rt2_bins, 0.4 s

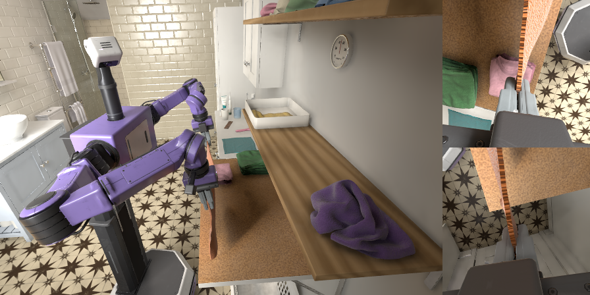R 476 -289 1162, 17 4 -98, 97 18 17, 7. L 399 125 1162, 17 3 -99, -97 -18 -17, 6. Base. Camera 597 -817 1647, -12 87 -47, 99 12 -3

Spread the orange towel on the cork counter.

0 129 128 121 127 127 128 244 129 129 121 129 127 128 246 128 128 128
